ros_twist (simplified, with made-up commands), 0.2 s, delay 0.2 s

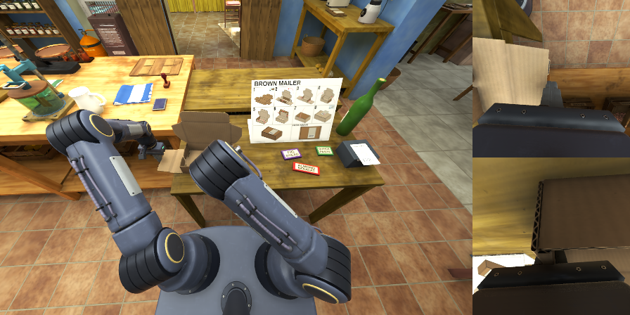R 539 41 22, 62 -4 -79, 0 100 -5, 12. L 516 435 4, 0 1 -100, 2 100 1, 0. Base. Head 2 54. Camera 43 5 705, 58 2 -81, 4 -100 0

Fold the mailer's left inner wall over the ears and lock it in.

right_twist: {linear: {x: 0.000, y: 0.000, z: 0.000}, angular: {x: 0.00, y: 0.00, z: 0.00}}
right_gripper: {position: 0.010}
left_twist: {linear: {x: -0.002, y: -0.012, z: 0.063}, angular: {x: 0.00, y: 0.00, z: 0.00}}
left_gripper: {position: 0.005}
cmd_vel: {linear: {x: 0.000, y: 0.000}, angular: {z: 0.00}}
head: {pan: 0.00, tilt: 0.00}
